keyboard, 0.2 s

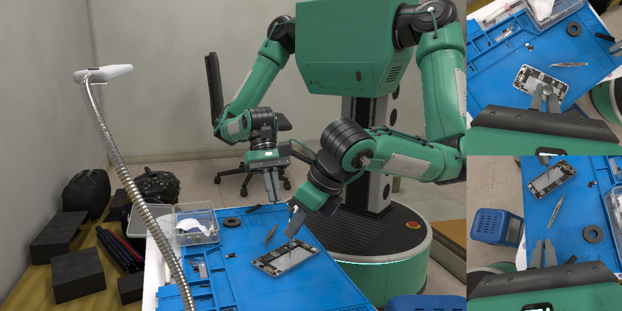R 92 355 835, 14 84 -53, -97 1 -24, 5. L 106 342 637, -39 88 25, 55 1 83, 9. Camera 410, -1 28 96, 100 3 0

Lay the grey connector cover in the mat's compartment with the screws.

R> d7 f7 w27 e2 z2 L> x8
